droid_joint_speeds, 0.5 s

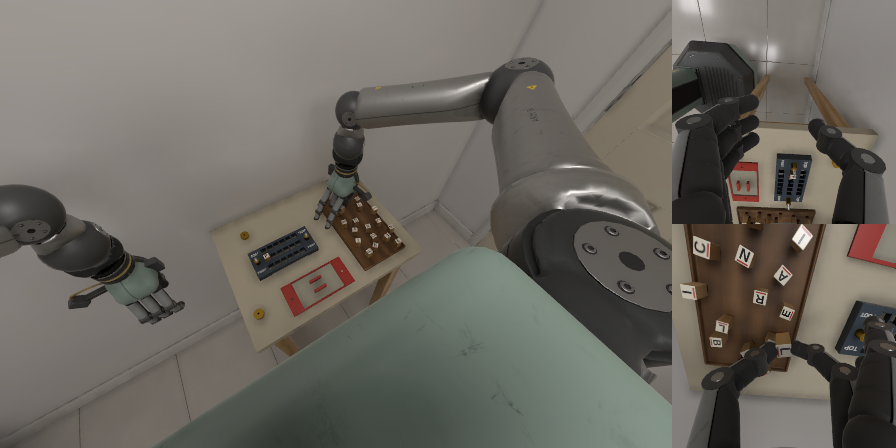R joints 88 53 -106 99 -71 -2 30, 516 -304 897, 1 6 -100, -26 96 6, 11, tips 0 -15 144, 23 84 142, 0 13 146, -23 85 142. L joints 102 40 -115 114 -70 2 -19, 471 199 949, 0 0 -100, 100 0 0, 52, tips 0 35 145, 23 -34 147, 0 -34 147, -23 -34 147. Torso joints 791. Base. Head -31 56. Camera 116 -39 1506, 48 -29 -83, -52 -85 0

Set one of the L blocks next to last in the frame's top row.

[-0.20, -0.22, 0.28, 0.17, 0.02, -0.29, 2.25, 1.00, 0.000, 0.000, 0.000, 0.000, -0.004, 0.002, 0.000, 0.000, 0.000, 0.000, 0.000, -0.002, 0.02, 0.00, 0.01, 0.01, -0.01, 0.02, 0.01, 0.59, 0.000, 0.000, 0.000, 0.000, 0.000, 0.000, 0.000, 0.000, 0.000, 0.000, 0.000, 0.000, -0.010, 0.000, 0.000, 0.000, 0.00, 0.00]
